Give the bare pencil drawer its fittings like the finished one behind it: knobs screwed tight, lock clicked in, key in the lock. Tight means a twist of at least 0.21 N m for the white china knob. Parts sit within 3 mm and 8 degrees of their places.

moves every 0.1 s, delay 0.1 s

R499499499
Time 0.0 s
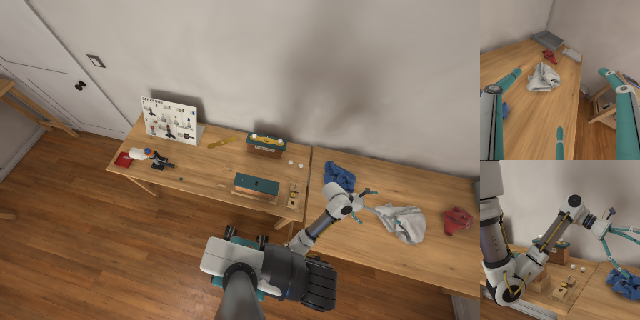C563 R668733297588544481477503403175t500404700i583548700m417548700e558750248

hold
hold
hold
R498498499
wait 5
R499498500500500499500
R502495502499499498500
R507489505497498494500
R513481510495496490500e512499498
R518473516493494485500e515499496
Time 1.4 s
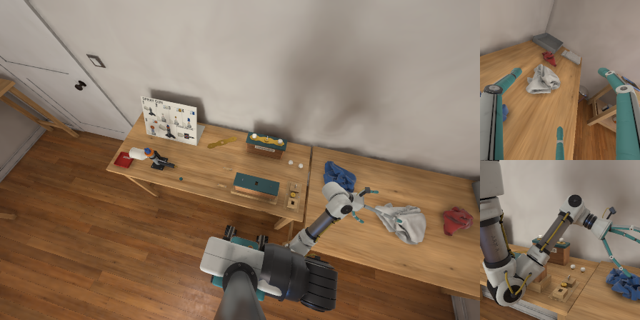C563 R670731298589541481478502402175t500404700i583548700m417548700e559750248

R521464524491491480500e519499495
R522456532488488476500e525498493
R522448541484486471500e530497491
R518441551481483467500e534496490
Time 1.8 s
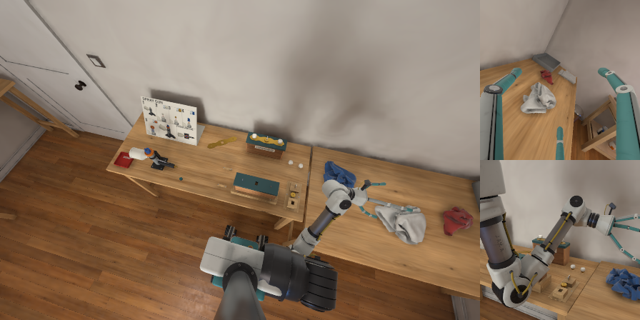C563 R678719306597520487487495401175t500404700i583548700m417548700e564749247

R511438562478480463500e538494488
R500437574475477460500e541492486
R488441585473474457500e546489485
R476449594471471456500e550486484
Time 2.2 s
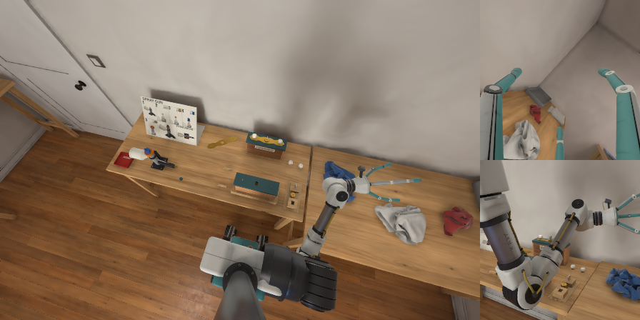C563 R682697327598480507502473404175t500404700i583548700m417548700e575748245

R466461599469468456500e555482484
R457475600467465458500e559477483
R452492596465464459500e562471483
R449511588463463461500e564466483
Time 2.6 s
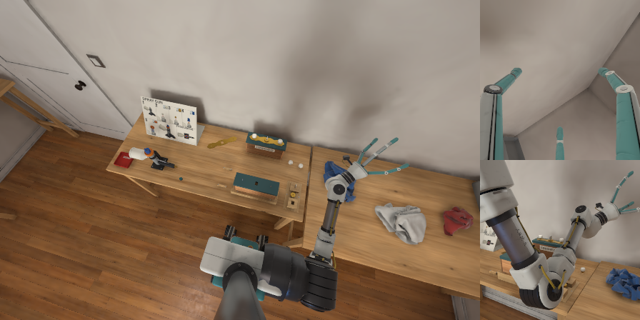C563 R670683361571449549512440421175t500404700i583548700m417548700e590743241

R451530575461463464500e565461483
R457545560460464467500e564456483
R466553541460465471500e563450484
R478554523460467475500e561445485
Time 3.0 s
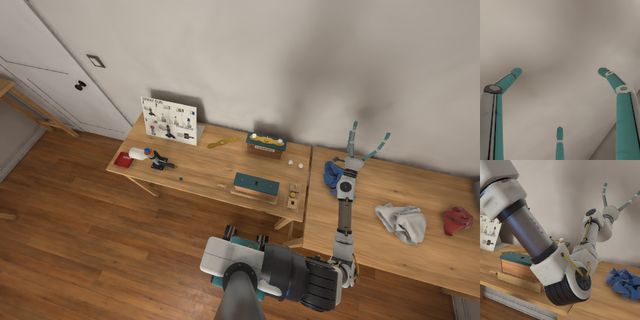C563 R653692388525459588506410456175t500404700i583548700m417548700e609732236

R489550505461470479500
R500546489462473482500
R509542476462476485500
R515537465464479488500e538441489
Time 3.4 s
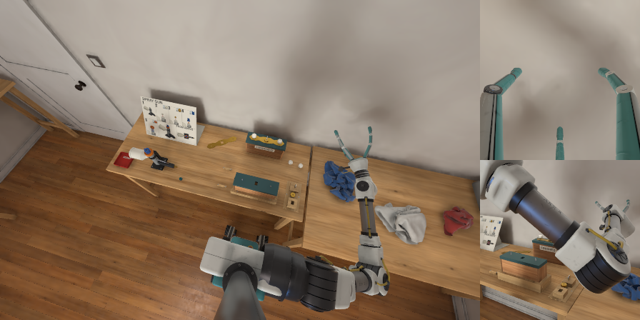C563 R647709392493492599494401492175t500404700i583548700m417548700e627715231

R520530457466482489500
R522525451468485491500
R524518448470488492500
R524511448473490493500
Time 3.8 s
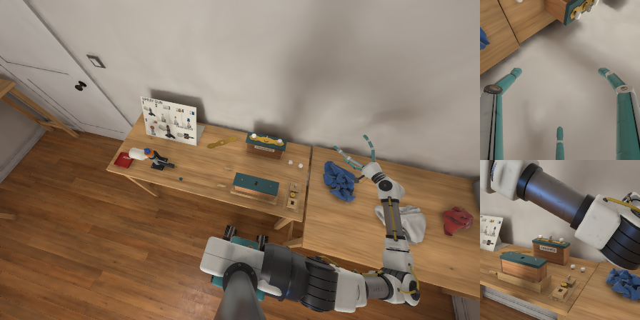C563 R652725378473534590478407529175t500404700i583548700m417548700e638697227

R523506451476492495500
R520503456480493496500e511466495
R517500463484495497500
R512498470488496498500
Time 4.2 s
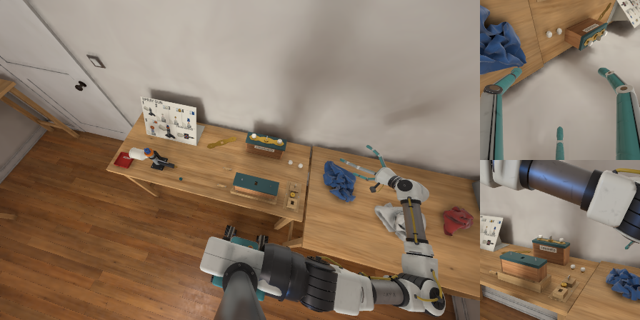C563 R659729363468557576470418549175t500404700i583548700m417548700e643683224

R508497479492498498500
hold
hold
hold
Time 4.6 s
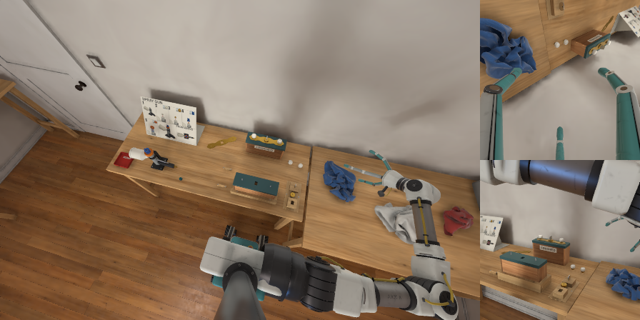C563 R661729356467564570468423555175t500404700i583548700m417548700e644677222

hold
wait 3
R497497498
hold
R497497498
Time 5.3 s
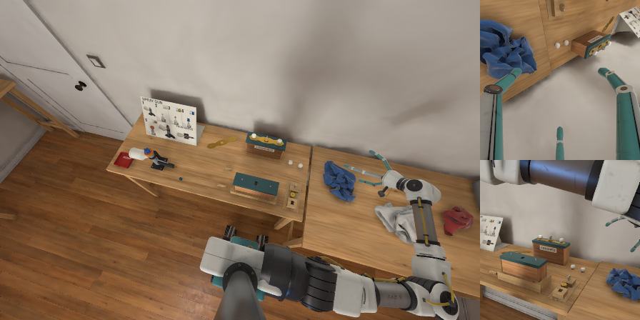C563 R661729356467564569468423555175t500404700i583548700m417548700e644676222

hold
hold
hold
B501504500
B503512500
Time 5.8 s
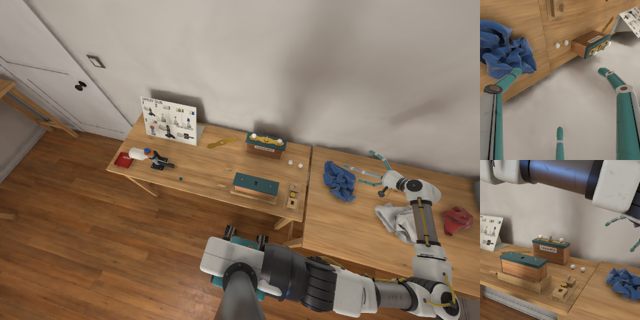C563 R661729356467564569468423555175t500404700i583548700m417548700e644676222

B506522500
B508531500
B511539500
B513546500
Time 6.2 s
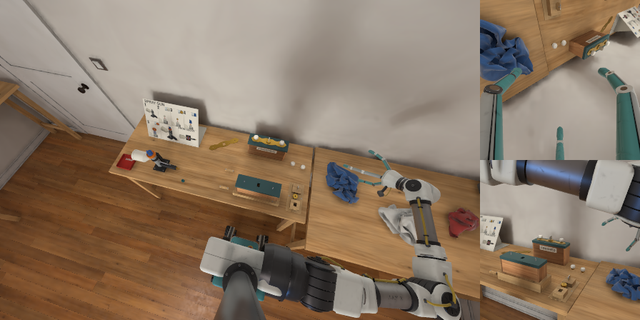C563 R658730357467564570468423555175t500404700i583548700m417548700e640675223

B515552500
B516557500
B517562499
B517565499
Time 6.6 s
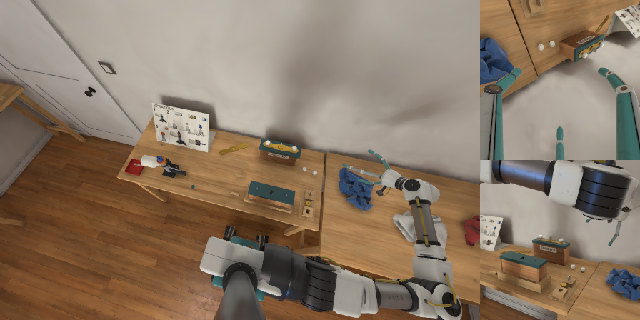C563 R658729357467564569467423555175t500404700i583548700m417548700e642675222

B518566500
B518567500
B518566500
B518564500
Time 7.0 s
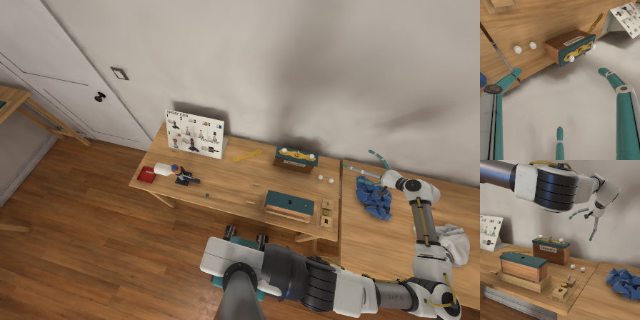C563 R660729356467564569467423555175t500404700i583548700m417548700e644675222

R500498498500500500500 B517561500
B516557500
B514551500
B512544500
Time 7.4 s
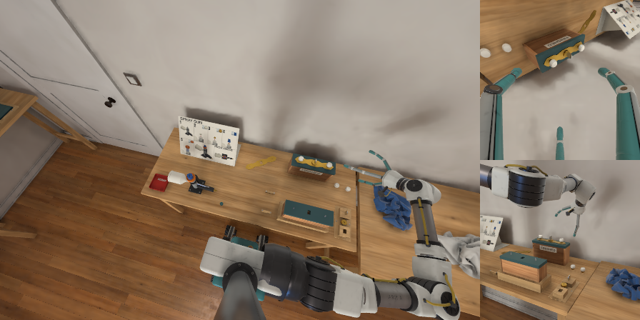C563 R661729355467564569468423555175t500404700i583548700m417548700e645676221

B510537500
B508528500
B505519500
B503510500
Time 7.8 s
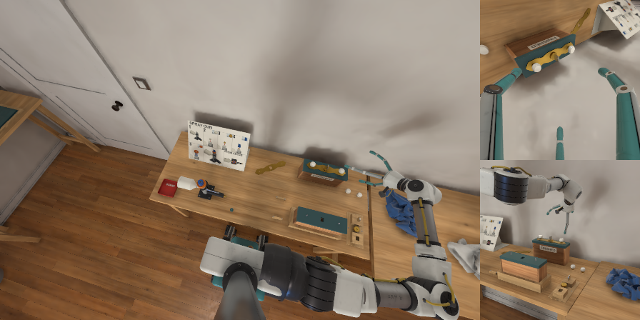C563 R663729355467564569467423555175t500404700i583548700m417548700e646676222

hold
hold
hold
hold
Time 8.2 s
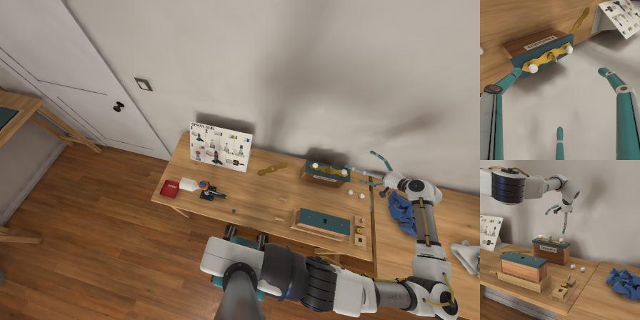C563 R663729355467564569468423555175t500404700i583548700m417548700e646676222

hold
hold
hold
hold
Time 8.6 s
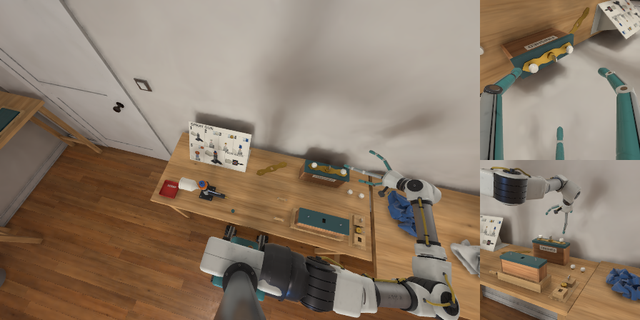C563 R661729356467564569468423555175t500404700i583548700m417548700e644676222

hold
hold
R484495504t500505500i495497500m505497500
R469493509t500511500i490495500m510495500
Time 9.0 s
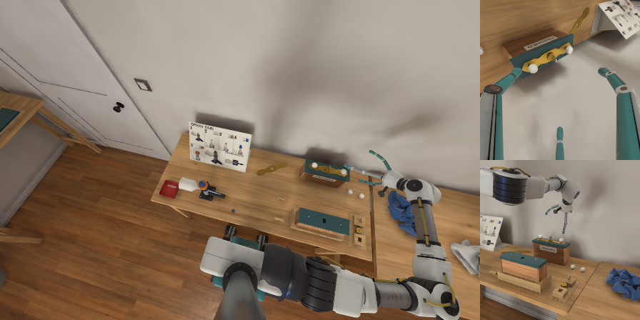C563 R661729356467564569468423555175t500404700i583548700m417548700e644676222

R450492516t500512500i490494500m510494500
R436494521t500511500i491495500m509495500
R426500525t500511500i491494500m510494500
R421506527500500500500t500511500i491494500m510494500
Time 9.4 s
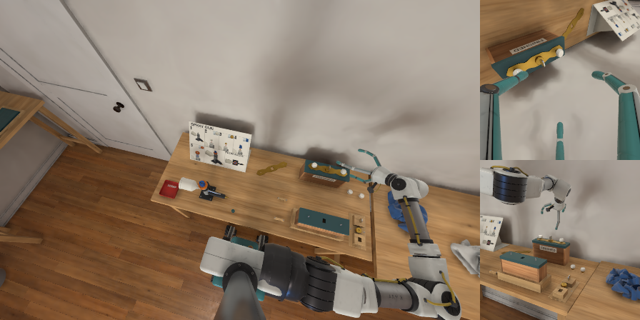C563 R646727361467564569467424556149t500419700i570540700m430540700e645675222

R420514528496500499500t500511500i491495500m509494500
R420520529492501498500t500511500i490495500m510494500
R422526529488502496500t500511500i490495500m510495500
R424531529485502494500t500511500i490494500m510495500
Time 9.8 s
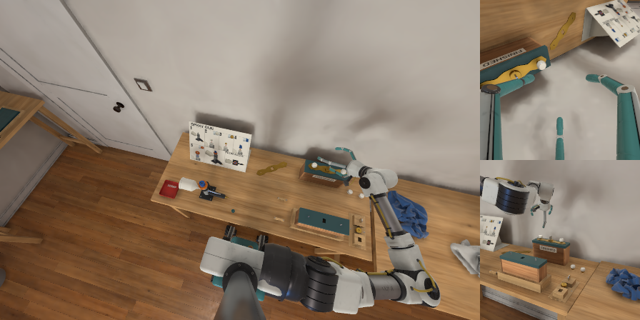C563 R622733370468569565467427560120t500434700i558533700m443533700e643685229

R427536528483503493500t500511500i490494500m510494500
R429541528481503492500t500511500i490494500m510494500
R432546527480504492500t500512500i490494500m510494500
R434549526479504491500t500512497i490494499m510494497
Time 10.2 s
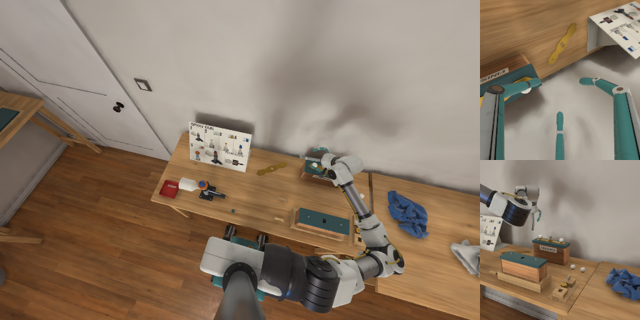C563 R601746378475582552464442573090t500449700i545526700m456526700e635700248

R437553525478504491500t500512486i490494489m510494487
R439556524478504490500t500509481i490494478m510494479
R442559523479504490500t500504487i496498487m504498487
R445562521480504490500t500501496i499500496m500500498
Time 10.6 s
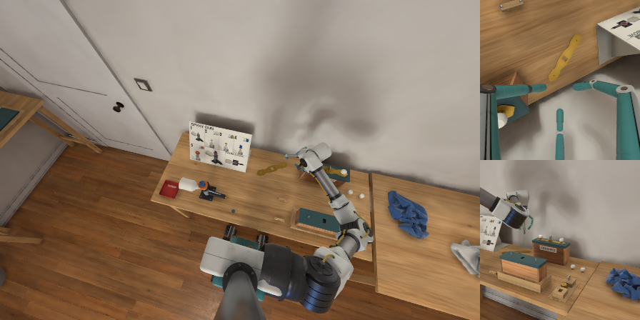C563 R583764384484594532464465586057t500464683i530517683m470517683e622710272

R449565519481503491500t500505498i495497500m504498499
R453568518482503491500t500501496i498499495m501499496
R460567516484503492500t500503499i496498498m504498498
R466564513487503493500t500506498i494496497m507496497
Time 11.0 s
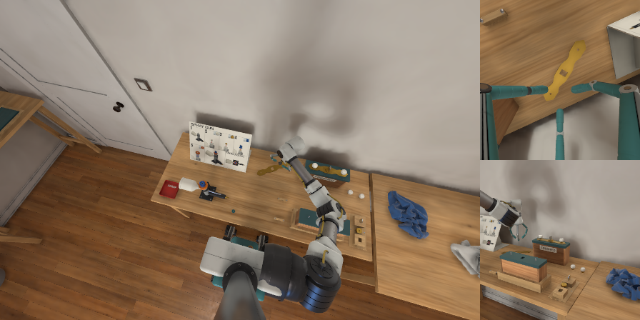C563 R568786389494599511465487593052t500467679i527516680m472516679e602714291

R475557508491502495500t500499499i502501498m498501498
R483548505495501496500i504502498m496502498
R491536502
R495526500
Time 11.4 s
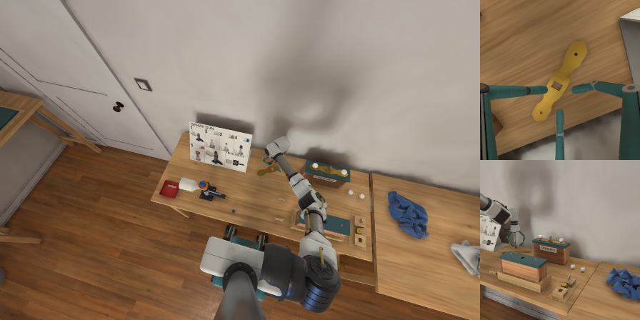C563 R562804391499600500466499594054t500466678i529516678m471516678e585715302

R498516499
R498508499500500500500
R499503499
hold
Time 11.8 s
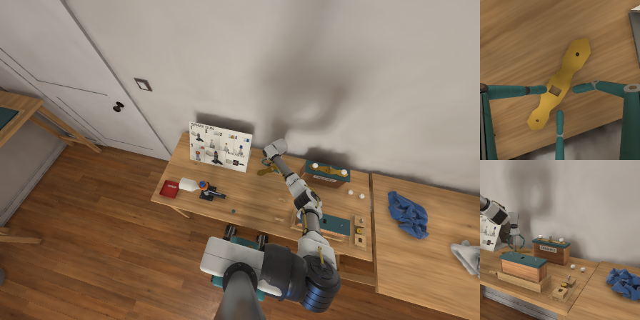C563 R561810392500600500466500594056t500466678i529517678m470517678e580716303

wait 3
R499500499
R499502499
R499506499
R499509499
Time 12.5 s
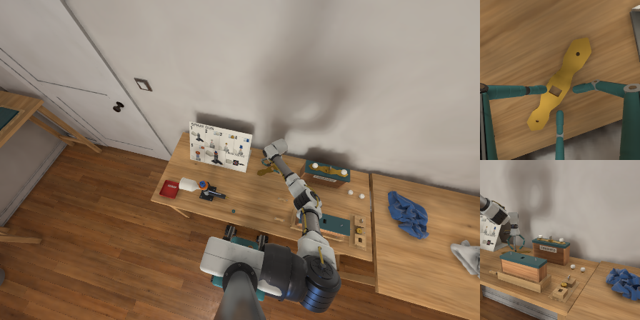C563 R561810392500600500466500594056t500466678i529517678m470517678e579716304

R499510499500501499500
R499508499
R499506499
R499504499500500500500
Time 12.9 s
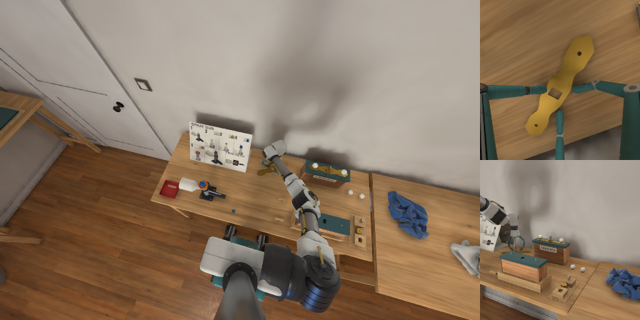C563 R561813391500600500467500594056t500466678i529517678m470517678e577716304

hold
Rt500500501
hold
hold
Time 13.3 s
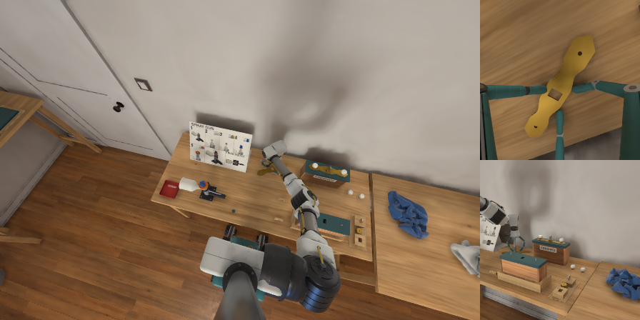C563 R561814392500600500467500594056t500466677i529517678m470517678e576716305

Rt500502499i498499499m502499499
Rt500505498i494497498m506497498
Rt500508497i491495497m510495497
Rt500508497i492495497m508495497
Rt500505498i496496498m504496498
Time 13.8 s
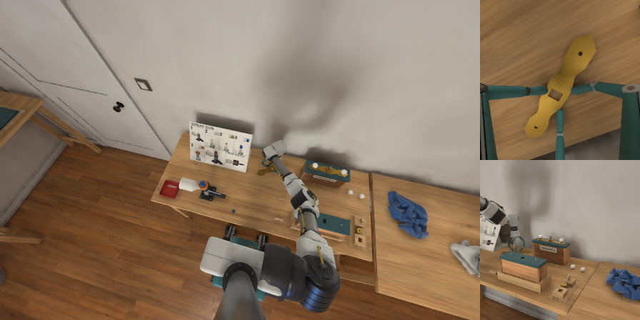C563 R561814392500600500467501594049t500468676i526516677m474516677e576716305

Ri497496498
R500501498m502495498
Ri498496498
R500501498
Rt500504499i499496499m501495499
R499501499
Ri500497499m501496499
Rt500504500m500496499
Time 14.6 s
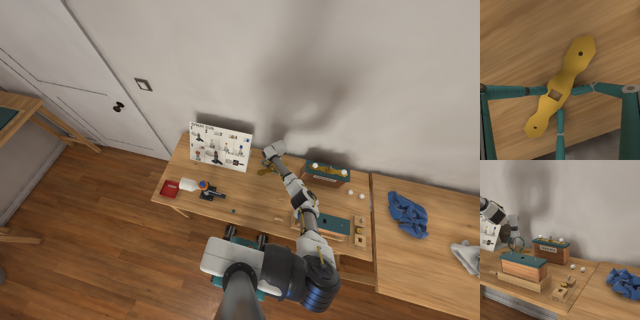C563 R561814392500600500467500594049t500467675i525516676m475516676e576716305

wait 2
R499502498t500507498i497494498m504494498
R499503498t500511496i492491496m509491495
Rt500512496i491491496m510490495
hold
Rm509490496
hold
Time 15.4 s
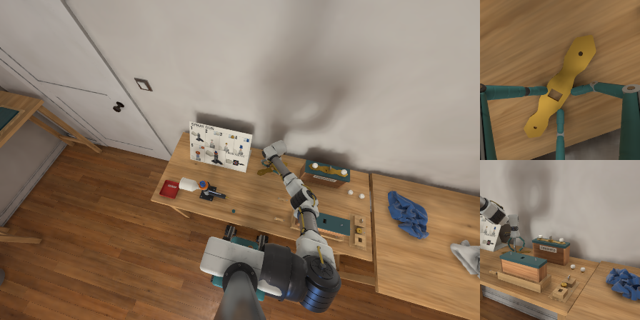C563 R561815392500600500467500594049t500467675i525516676m475516676e576716305

hold
R499500498
R499498498
R499497498
hold
R500495499i492490496
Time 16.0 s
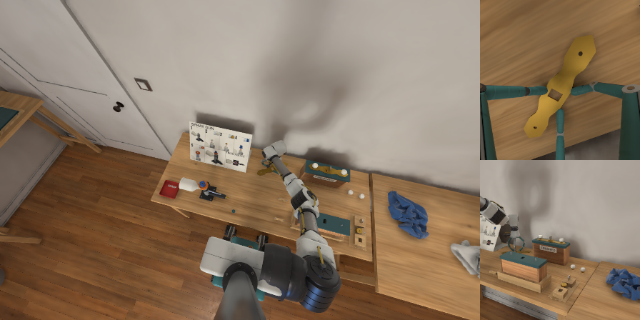C563 R561814392500600499467501594049t500467675i525515676m475515676e576716305

R500493499
R499485498
R497476496500501500500i493491497m507490496e516497496
R492463486500505500500e526501488
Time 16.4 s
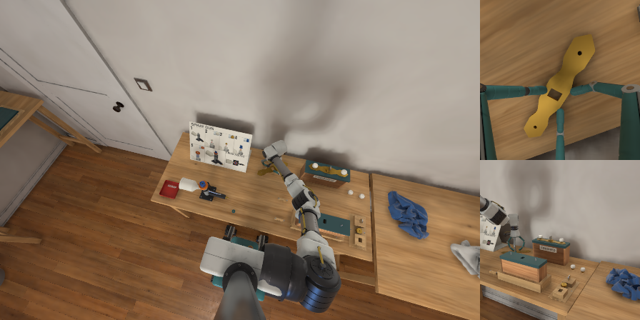C563 R561812391500600500467500594048t500466676i524515676m475515676e578716304

R487452474500510500500e533506480
R481446460500515500500e534512472
R476443451500519500500
R473443444500523500500
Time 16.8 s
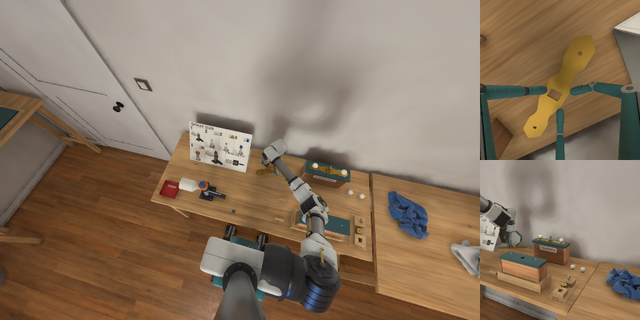C563 R558801385500600500475500597048t500466676i524515676m475515676e587718298

R471444441499525500500i495491497m507490496
R471446439499525500500e512515473
R471449439499525500500e520502482
R471452440499523500500e528490490
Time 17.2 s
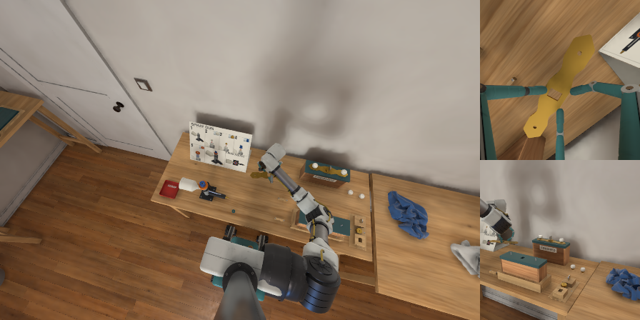C563 R548782366500600501503499600048t500466676i524514676m475514676e593724288

R471457441499520500500e532481498
R473465446499515500500m506490496e530476503
R476474452498510500500e527476505
R482486465e520479505
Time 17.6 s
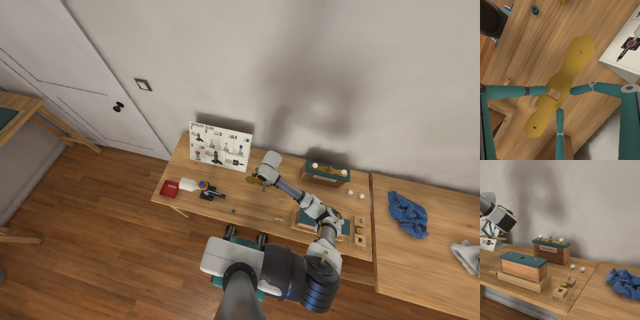C563 R540769349500600502523498597048t500466676i524514676m475514676e601720285

R488497477e515485503
R493502488e511488503
R496503494i496491497m505489496e509490503
Re507492502
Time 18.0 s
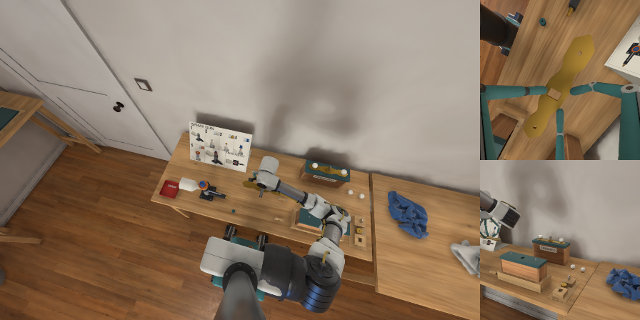C563 R536768342500600500526499596048t500466676i524514676m475514676e606715287

hold
hold
hold
hold
hold
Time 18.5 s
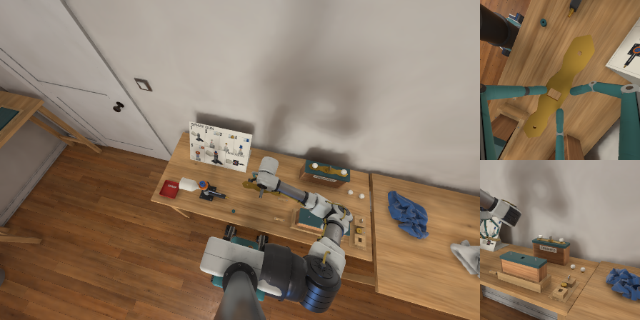C563 R536769341500600500526500596048t500466676i524514676m475514676e608713288

hold
R499498500
hold
R499499500
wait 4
B499498500
B498491500
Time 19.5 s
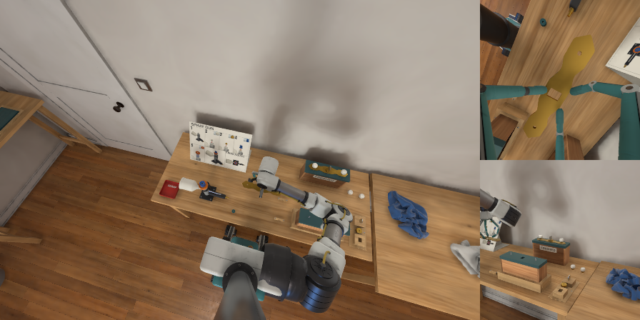C563 R536769341500600500526500596048t500466676i524514676m475514676e608713288

Rt500514495i497490497m505490497 B496481500
B494471500
B492461500
B490453500
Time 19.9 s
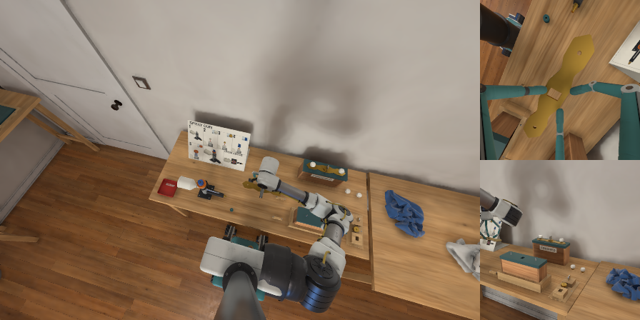C563 R539769340501600500526500596048t500466676i524514676m475514676e612713286

B488446500
B487441501
B486438501
B486435500
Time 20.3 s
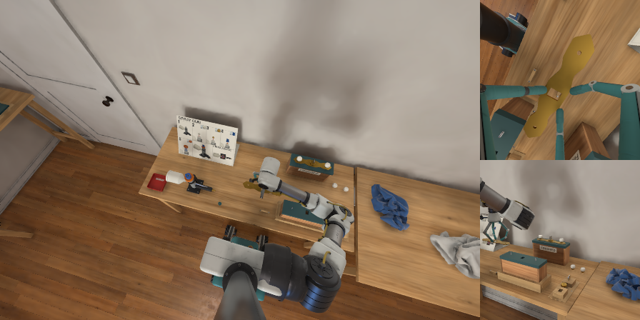C563 R539769340500600500526500596048t500466676i524514676m475514676e612713286

B485434500
B485434500
B486435500
B487438500
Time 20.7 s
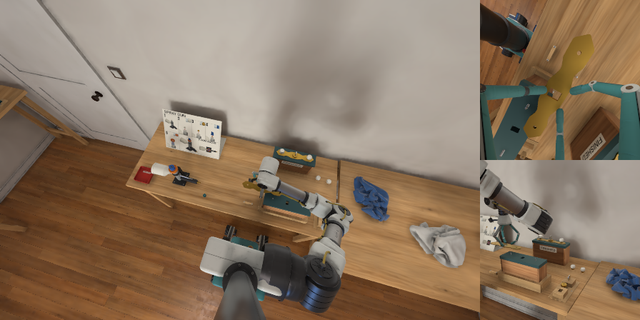C563 R537769341500600500526500596048t500466676i524514676m475514676e608713287

B488443500
R497498500 B489450500
B491458500
B492466500
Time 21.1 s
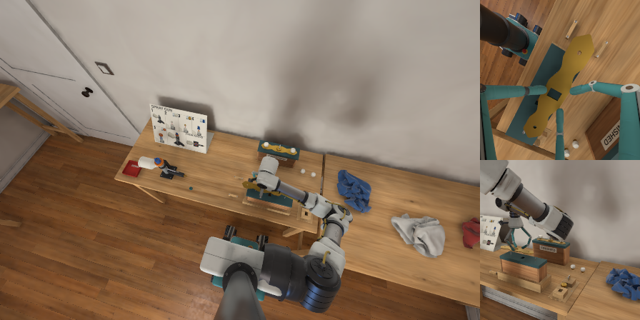C563 R535769342500600500526500596048t500466676i524514676m475514676e606713288

B494475500
B497485500
B499494500
hold
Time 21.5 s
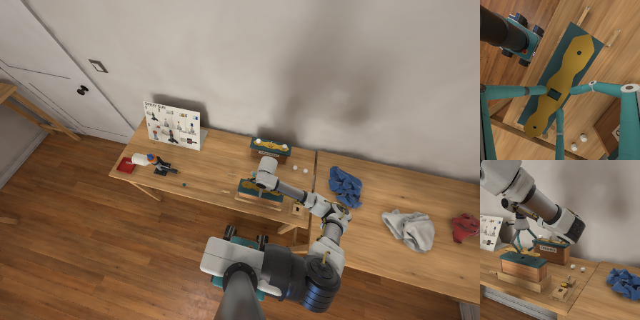C563 R533769342500600500526500596048t500466676i524514676m475514676e604713290

hold
hold
hold
hold
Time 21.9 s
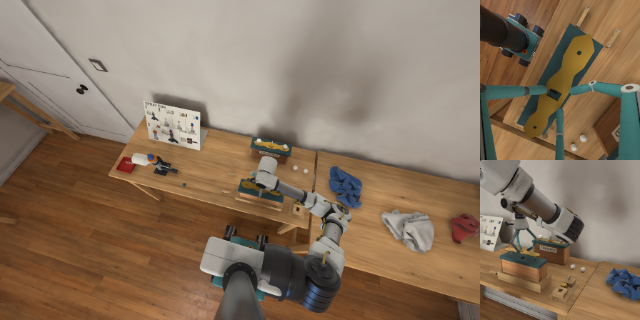C563 R535769342500600500526500596048t500466676i524514676m475514676e607713288

hold
hold
hold
hold
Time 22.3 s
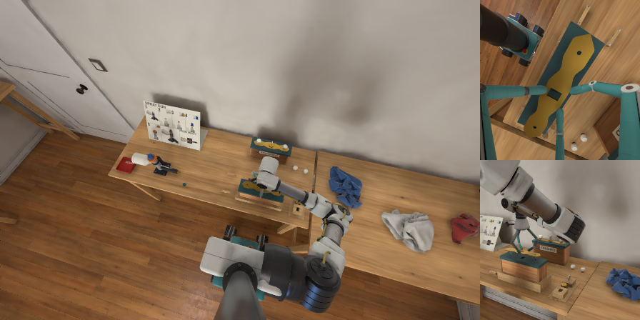C563 R536769341500600500526500596048t500466676i524514676m475514676e608713288

Rt500515494
R500499499498500501500e504495501
R501500499497501502500e507492502
R501502500e508489503
R500503500498501501500e507490503
